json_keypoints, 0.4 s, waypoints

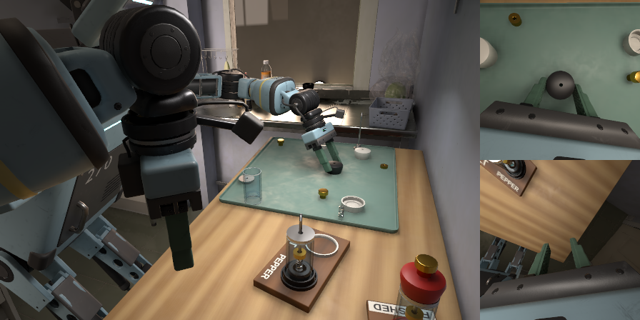R 438 -351 1041, 0 0 -100, 49 -87 0, 39. L 644 303 847, 44 -25 -86, -49 -87 0, 52. Base. Camera 579 -619 1272, -22 89 -41, 98 21 -5
{"right": {"points": [438.5, -350.6, 1161.4, 423.9, -325.2, 1041.3, 452.8, -376.7, 1041.5]}, "left": {"points": [591.4, 333.3, 950.2, 626.4, 272.2, 846.6, 661.7, 334.5, 846.5]}, "base": [0.0, 0.0, 0.000]}

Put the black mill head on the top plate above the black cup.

{"left": {"points": [590.4, 328.3, 992.5, 626.6, 269.4, 888.9, 659.4, 327.4, 888.9]}, "base": [0.0, 0.1, 0.000]}
